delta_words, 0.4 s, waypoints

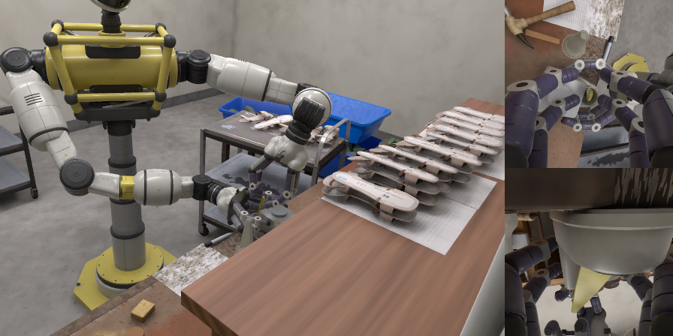R 141 867 1276, 86 5 -51, 51 0 86, 107, tips 29 -67 234, 29 66 234, -29 65 235, -29 -67 235. L 101 754 1254, -36 93 -9, -84 -28 46, 36, tips 29 31 234, 29 -31 235, -29 -30 234, -29 30 235. Camera 952, 3 46 89, 100 -7 0

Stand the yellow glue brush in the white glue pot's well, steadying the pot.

R right 0 close 15t500508499i500485499m500487499r500516499 L right 16 up 73 tipaway 0 close 1t500500500m500500500r500500500
